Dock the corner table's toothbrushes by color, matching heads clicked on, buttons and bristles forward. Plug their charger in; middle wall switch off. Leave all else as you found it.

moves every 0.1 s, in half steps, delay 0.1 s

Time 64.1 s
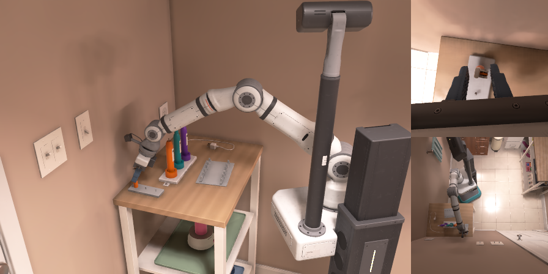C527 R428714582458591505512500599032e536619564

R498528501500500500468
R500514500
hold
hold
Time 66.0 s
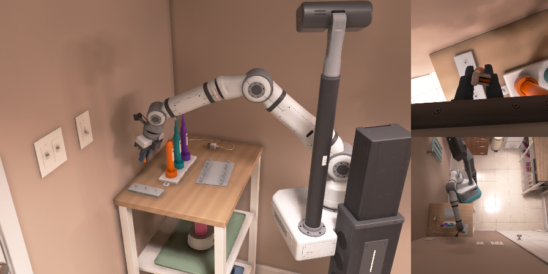C527 R438693590469592523562502578015e543610562

R551430531499562498500
R552434528502562499500
R552440528504564501500
R554450527504564499500
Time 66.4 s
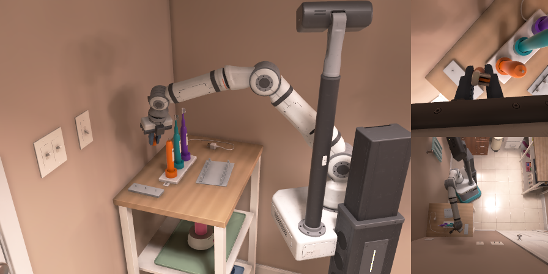C527 R449678596482592535591501542015e549604561

R554468526504560499500
R551484524504556499500
R538496518504544499500
R525502510502528499500
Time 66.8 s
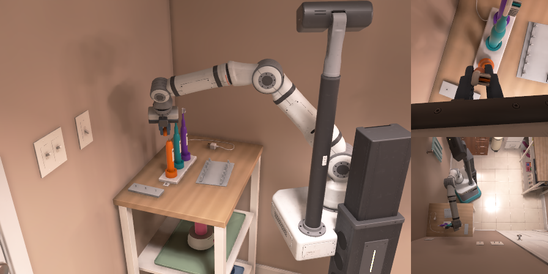C527 R460672602499591542600500501015e551602561

R512504504502514499500
hold
hold
R500502500
R500504500
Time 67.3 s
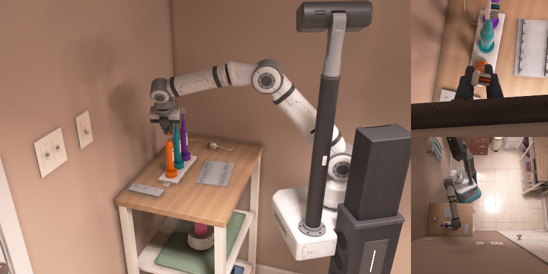C527 R463672603504590543600500491015e551602561

R500508500
R498512501
R499512503
R501512502
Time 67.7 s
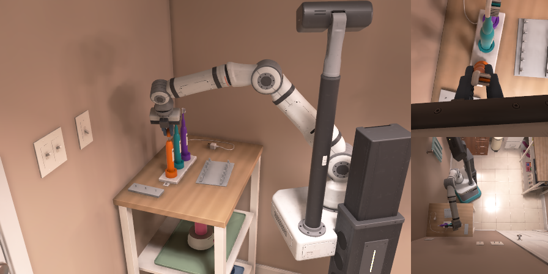C527 R463674603504590543600500491015e550603561

R500512500
R500512500
R500512500
R500510500
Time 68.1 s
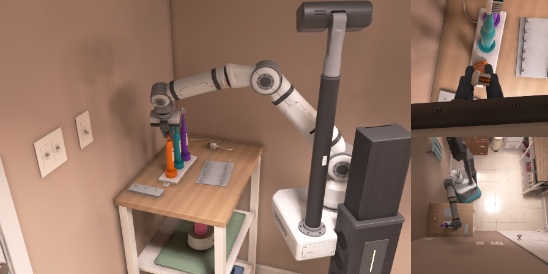C527 R462677603504590543600500491015e550603562

R500512500
R500514500
R500516500
R500518500
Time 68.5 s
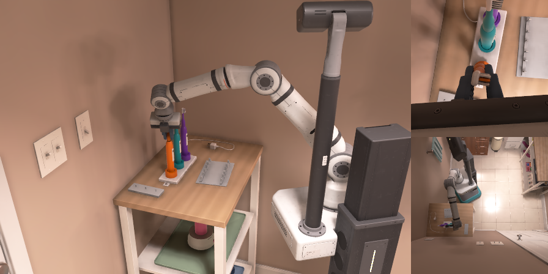C527 R462678603503590543600500491015e550603562

R500520500497500499500
R500520500
R499526503
R498502501500500500500
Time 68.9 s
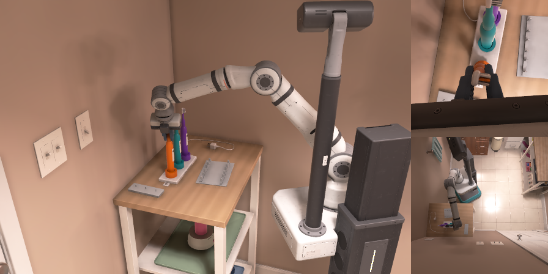C527 R462679603503590543600501492015e549604562

hold
hold
hold
hold
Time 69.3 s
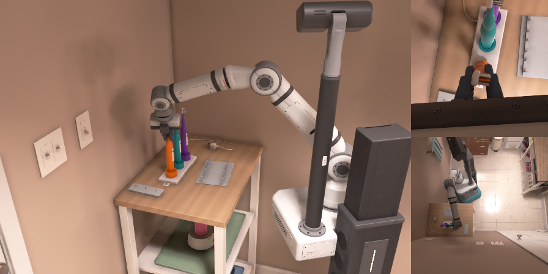C527 R462679603503590543600501491015e549604561

hold
R501500502497500499517
hold
hold
R500498500
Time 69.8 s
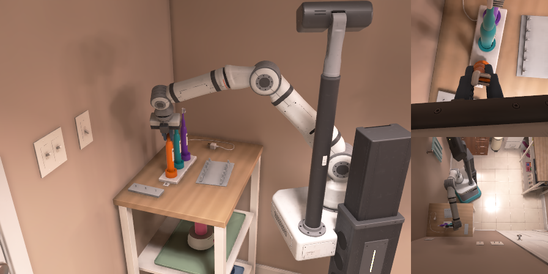C527 R462679603504591542600500491016e549604562

hold
hold
hold
hold
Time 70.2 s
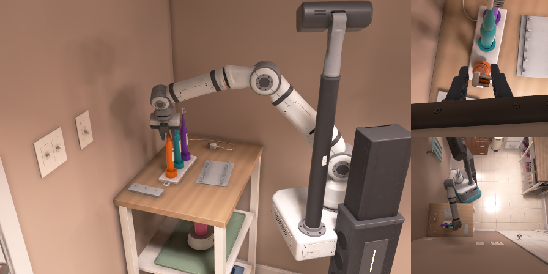C527 R462679603504591542600500491032e549604562

hold
hold
hold
R500494489
R503486478500498500518
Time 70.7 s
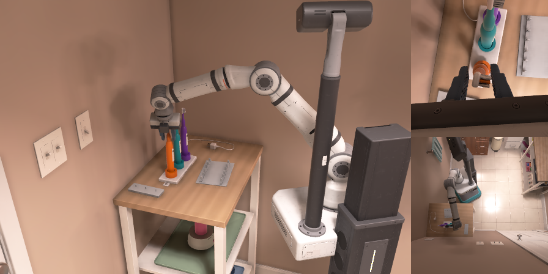C527 R462679603504591542600500491032e549604562

R516474460497488499500
R531468455494476496500
R553470471489464498500
R571480498485454499500
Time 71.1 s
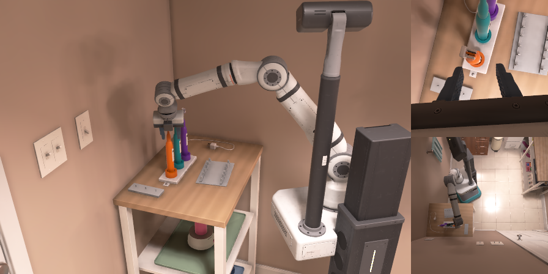C527 R467673595500592540600498504050e555599559

R578492534484448503500
R573506561486450507500
R562520580490456508500
R555526591494460506500
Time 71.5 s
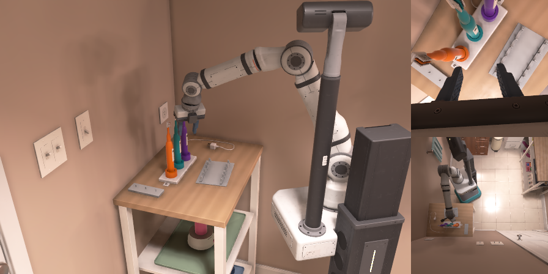C527 R482673603485595526592504539050e574587561

R550530595498462507500
R549532595501464508500
R548534593503466509500
R545534590507468508500
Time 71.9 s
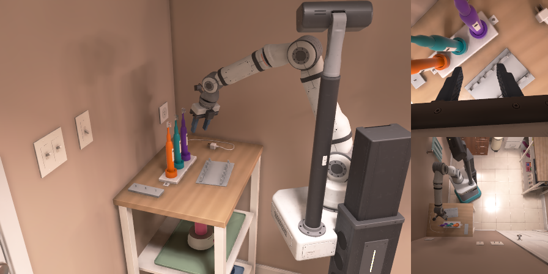C527 R493680623472594519578510562050e582585569

R541534587509470507500
R541534585511472507500
R540536583511474507500
R537536580513476506500
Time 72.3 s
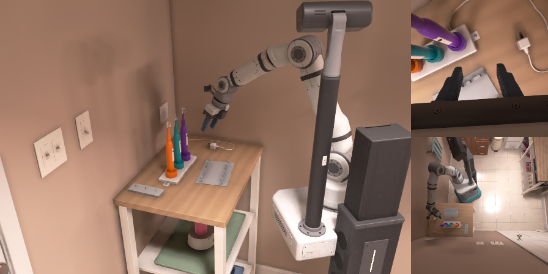C527 R502687642463591517562510578050e584586577

R533536575515476507500
R531536570515476507500
R529538564515478505500
R524536555514480504500
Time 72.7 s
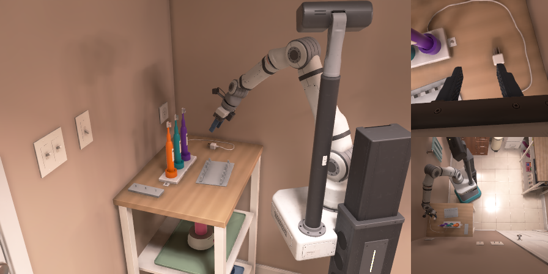C527 R509695658455587519547506588050e585590587

R514526540511484502500
R509516525507490502500
R504508511504494501500
hold
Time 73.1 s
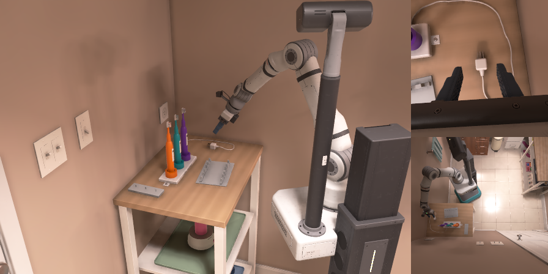C527 R512700666451585520538500593050e584593594

hold
hold
hold
R496512499
R492530501
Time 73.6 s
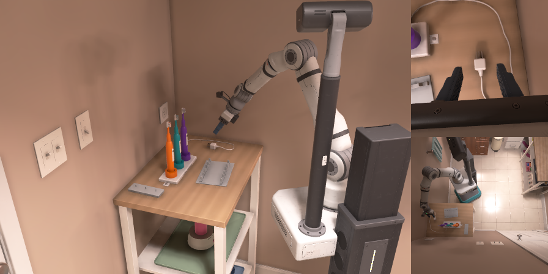C527 R512701666451585520537500593050e584593594

R489556504500498500500
R485572505
R485576505
R487568505
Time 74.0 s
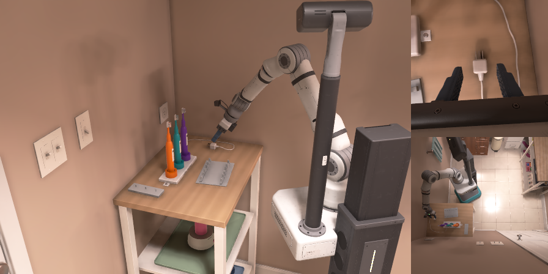C527 R509713666451585519536500593050e580598600

R491546503
R494526502501498502460
R496512501501498502460
R500506500500500500460
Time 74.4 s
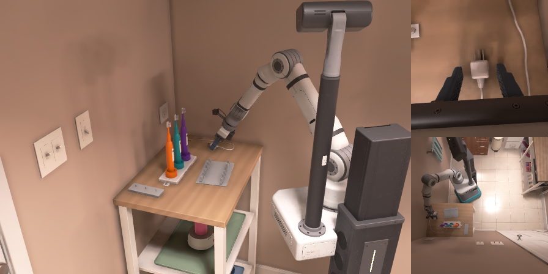C527 R508722667450585519535500594046e575604605

R500502500500500500460
R500500500500500500500
hold
hold
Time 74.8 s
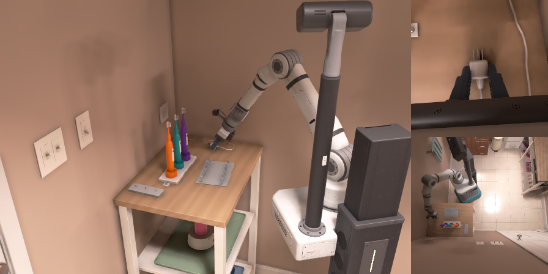C527 R507723667450585519535500594025e575605605

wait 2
R500488500
R497474499
R487454500
R472438504498498501500
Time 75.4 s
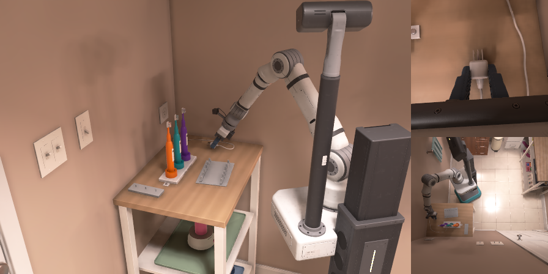C527 R507720667450585519535500593025e576604604

R450430509499498503500
R431428514499498503500
R416430515499496503500
R412434514
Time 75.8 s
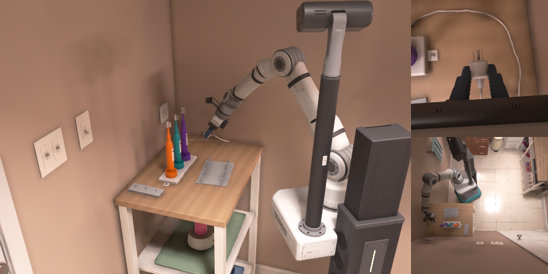C527 R497706669449584518534501594025e575602601

R409436513
R409438513500500500500
R412440514
R418448514502502499500
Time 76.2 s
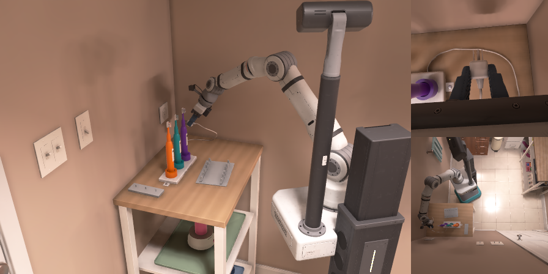C527 R478693672449585516533501594025e567606601

R438462509
R460478506
R480488505
hold
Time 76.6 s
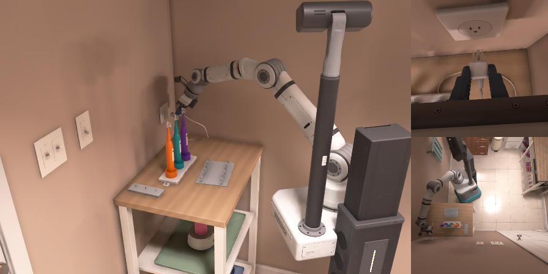C527 R464685674450585518534500594025e560613602

hold
hold
hold
R496500501
R492498501
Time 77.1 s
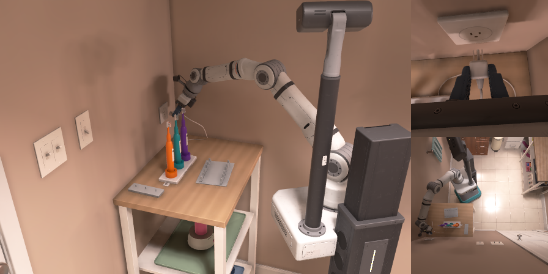C527 R464684675450585518534500594025e560614602

R488500502
R488500502
R488498502
R491496503
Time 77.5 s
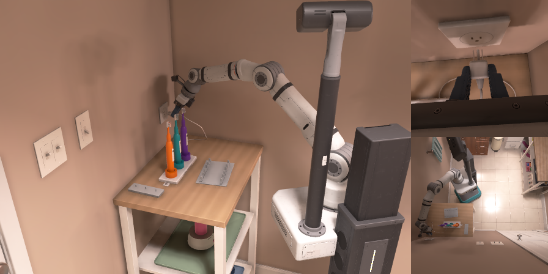C527 R461684675450585518534501594025e558616603

R491498503
R489500504
R488500502
R488498502
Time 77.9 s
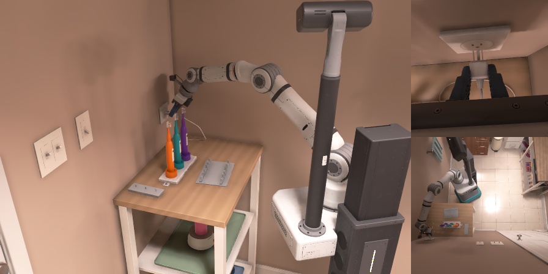C527 R459684676450585518534501594025e557618604

R491498503
R489498504
R486496503
R486496503
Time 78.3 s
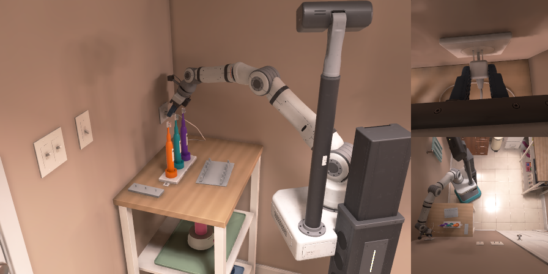C527 R457684677450585517534501594025e555620605

R485496505503500503500
R483496506
R480496505502500506500
R479496505
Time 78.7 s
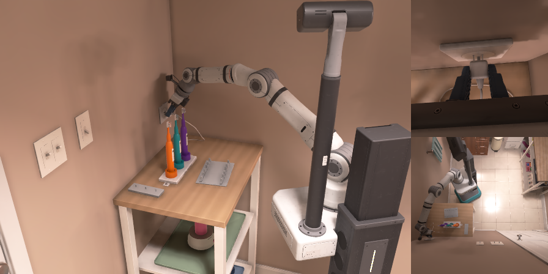C527 R456684677451585518534500594025e554623605

R477496508
R472496510503500508500
R469496509
R465496510503500509500
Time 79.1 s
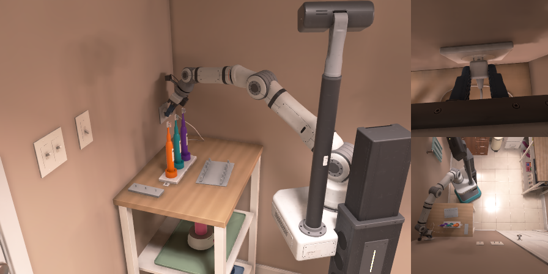C527 R455684678451585517534500594025e552625606

R465496510
R496504501500500500500
hold
hold
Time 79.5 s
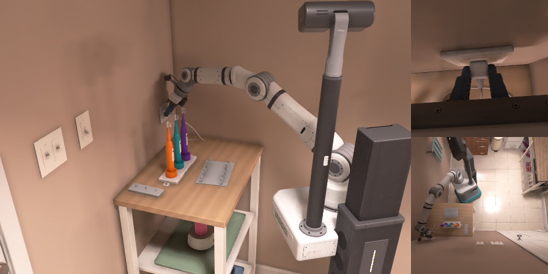C527 R454684678450585518534500594025e552626606

hold
hold
hold
R498504501500500500525
R500504500
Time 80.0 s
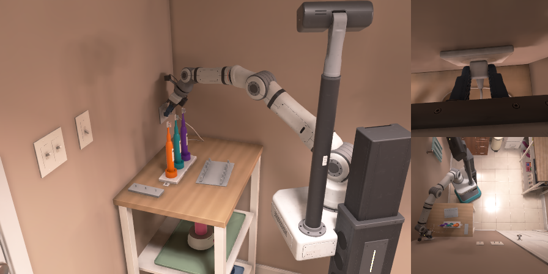C527 R454684678450585518534500594025e552625606

hold
hold
hold
hold
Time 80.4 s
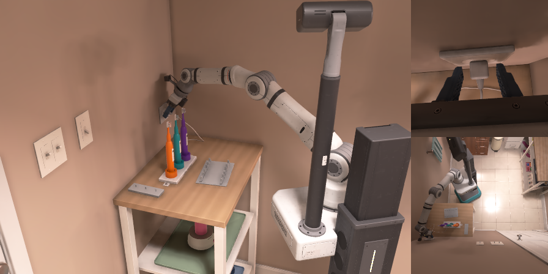C527 R454685678450585517534500594050e552625606

hold
hold
R504488499
R506476494500500500460
R511458477500500500460
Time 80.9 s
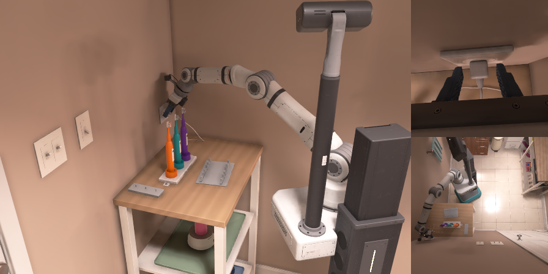C527 R454683678450585518534500594050e553625606

R511446458499502498460
R506440434501502497460
R500442415502502499500
R492448405503502501500
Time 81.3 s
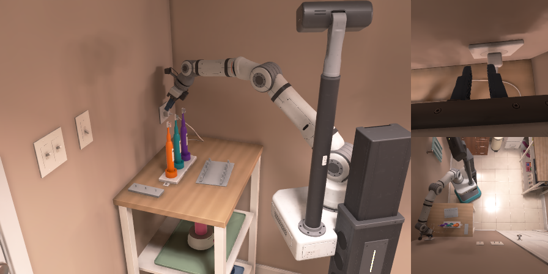C527 R456672667451585519535500594018e556615600

R486452401
R479458399501500502500
R477462398503500503500
R475464399504500505500
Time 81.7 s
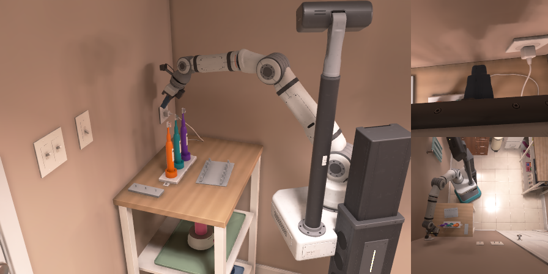C527 R452662646450584520536499593000e560603587

R472464397502498506500
R470466398502498506500
R470470398502498506500
R472470397503498508500
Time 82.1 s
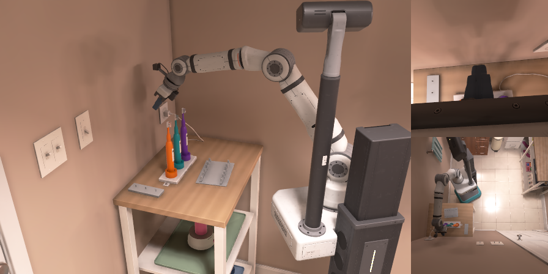C527 R446655624446581522535498594000e562597575

R472470397503498508500
R472470397503496508500
R470470396503496508500
R470472396503496508500
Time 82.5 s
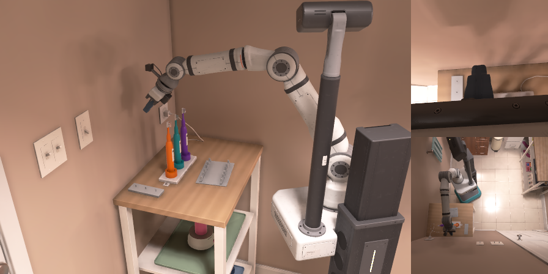C527 R440649602441578523533497594000e564593565

R470474396501496510500
R470472396501496510500
R471472396501496510500
R471472394502496512500
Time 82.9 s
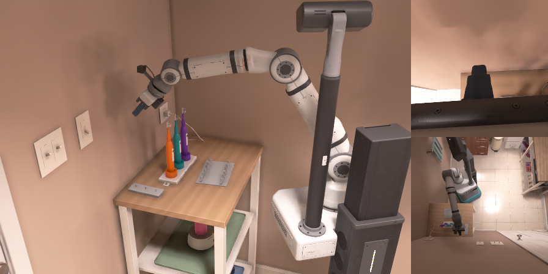C527 R434643580436573523531498595000e564592557

R471474396502494512500
R471474396502494512500
R470476396502494512500
R469476394503494514500
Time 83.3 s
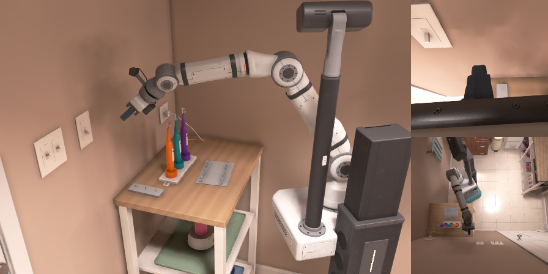C527 R428637557429567522528499596000e563592549

R469476394503496514500
R469476394503496516500
R467478395503494516500
R465482396502494516500
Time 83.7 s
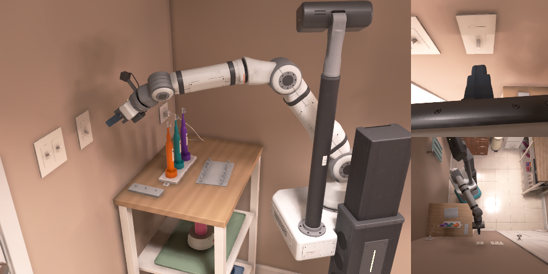C527 R421632535422558521525499597000e559595540

R461482397502494518500
R457486403503494520500
R457490414503494520500
R463496437503496516500
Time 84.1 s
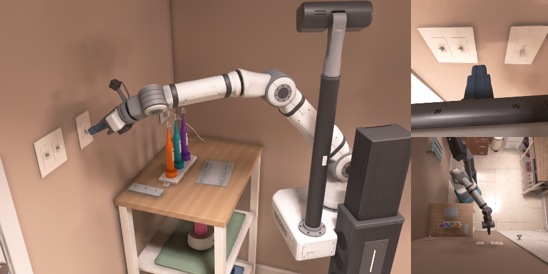C527 R412629513414547518521500598000e553602531

R473498461501498510500
R488498483500498506500
hold
hold
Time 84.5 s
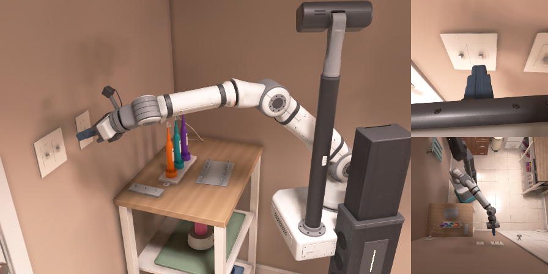C527 R408629506410541517519500598000e548608526

R500500500
R498500501
R491502503502502506500
R482504504505504513500
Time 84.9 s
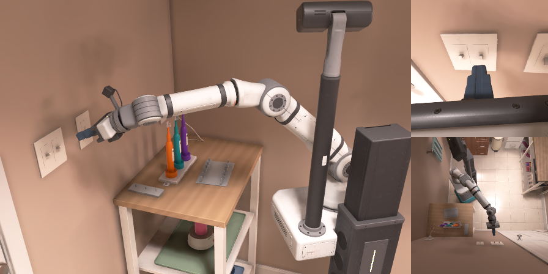C527 R407628506410540517519500598000e548608526

R470510504505508521500
R462510505507510527500
R458512506508510529500
R456510507507508527500
